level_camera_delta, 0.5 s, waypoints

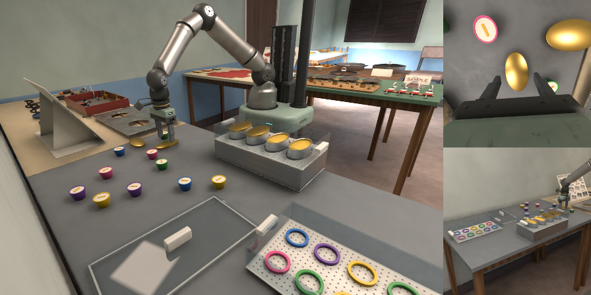R -240 360 874, 0 100 0, -72 0 69, 71. Base. Camera 405, -2 43 90, 100 4 0

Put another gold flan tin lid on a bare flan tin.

R500528500500499500500
